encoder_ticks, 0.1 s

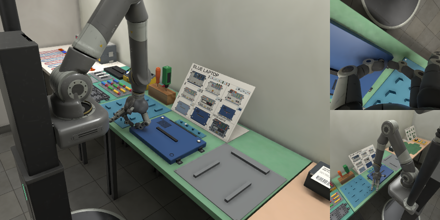R joints 1 31 14 139 -10 15 -108, 380 100 27, -5 10 -99, -52 85 11, 7, tips 0 -14 152, 30 122 159, 0 16 160, -30 124 157. Torso joints 785. Base. Camera -224 -868 737, 56 68 -47, 79 -61 5
2059,2404,2208,3626,1938,2214,820,7,0,-14,152,30,122,159,0,16,160,-30,124,157,785,0,0,2048

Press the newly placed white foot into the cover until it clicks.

2065,2440,2214,3615,1941,2200,816,23,0,-29,169,30,126,155,0,16,160,-30,124,157,783,0,0,2048
